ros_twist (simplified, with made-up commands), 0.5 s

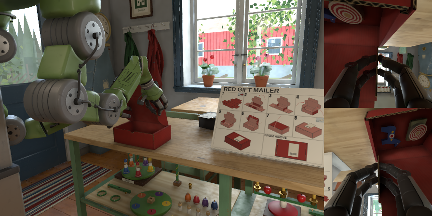R 597 -126 166, 55 -3 -83, 10 99 3, 0, tips 18 -4 146, 18 8 146, -18 8 145, -18 -5 145. L 604 84 132, 93 7 -35, -8 100 -2, 0, tips 18 4 146, 18 -8 145, -18 -8 145, -18 5 145. Base. Camera -306 -697 403, 83 52 -21, 52 -85 -3

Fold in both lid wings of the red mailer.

right_twist: {linear: {x: -0.034, y: -0.007, z: -0.032}, angular: {x: -0.10, y: -0.41, z: 0.19}}
right_gripper: {position: 0.000}
right_thumb: {thumb_x: 0.000, thumb_y: 0.000, thumb_z: 0.000}
right_index: {index_x: 0.000, index_y: 0.000, index_z: 0.000}
right_middle: {middle_x: 0.000, middle_y: 0.000, middle_z: 0.000}
right_ring: {ring_x: 0.000, ring_y: -0.002, ring_z: 0.003}
left_twist: {linear: {x: -0.021, y: 0.006, z: -0.028}, angular: {x: 0.07, y: -0.39, z: -0.20}}
left_gripper: {position: 0.000}
left_thumb: {thumb_x: 0.000, thumb_y: 0.000, thumb_z: 0.000}
left_index: {index_x: 0.000, index_y: 0.000, index_z: 0.000}
left_middle: {middle_x: 0.000, middle_y: 0.000, middle_z: 0.000}
left_ring: {ring_x: 0.000, ring_y: 0.000, ring_z: 0.000}
cmd_vel: {linear: {x: 0.000, y: 0.000}, angular: {z: 0.000}}
